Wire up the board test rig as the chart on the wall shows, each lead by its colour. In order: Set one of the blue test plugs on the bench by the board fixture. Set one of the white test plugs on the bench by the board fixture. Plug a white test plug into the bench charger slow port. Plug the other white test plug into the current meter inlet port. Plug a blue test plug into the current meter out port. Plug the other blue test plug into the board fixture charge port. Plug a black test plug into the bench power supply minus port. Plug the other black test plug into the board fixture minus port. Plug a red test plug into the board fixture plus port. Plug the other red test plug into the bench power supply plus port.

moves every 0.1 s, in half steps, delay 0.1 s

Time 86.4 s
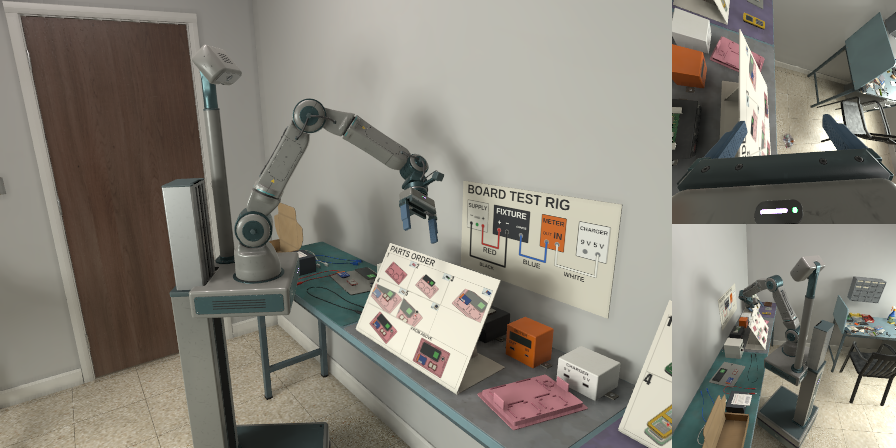C515 R553590545497571429427450453096e478506590

R560522507500500500474
R559526504
R549530501
R525536499
R504540495
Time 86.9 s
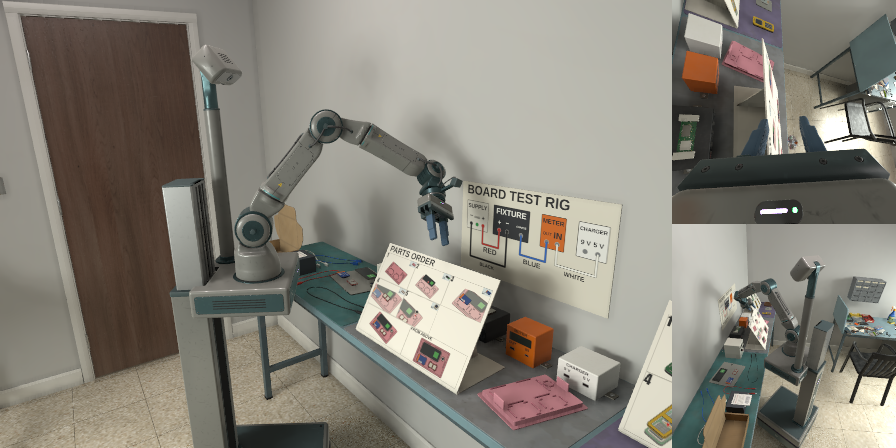C515 R567596546496571429427450453044e490515590

R491536493
R490528493
R493516496
hold
hold
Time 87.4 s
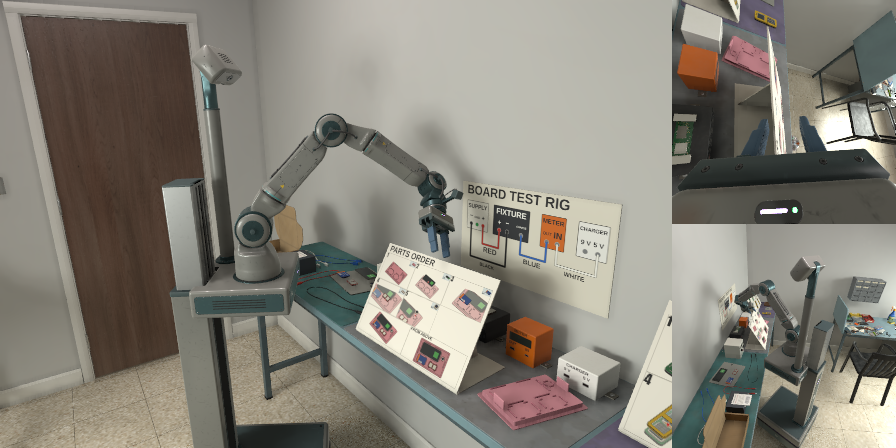C515 R566604545497571429427450453044e493517590

hold
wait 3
R499514498
R497528495
R497538495
R497538497502498499500
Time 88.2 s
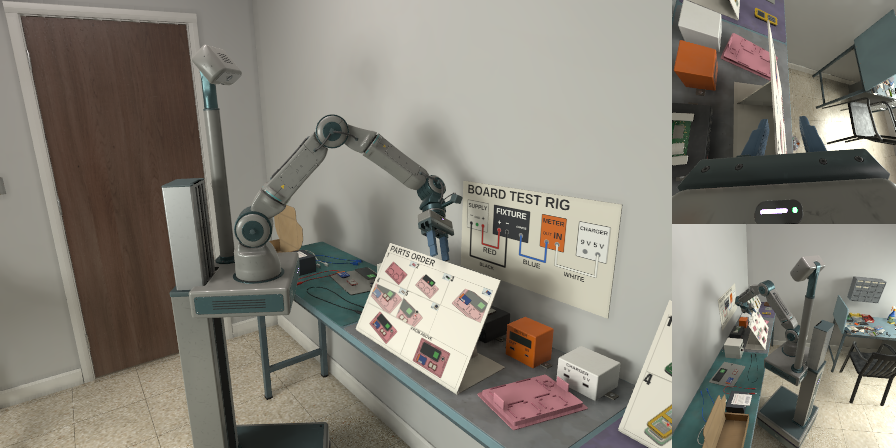C515 R566607544497571429427450453044e493518590

R496534499
R497528497
R499516498
R500506500
hold
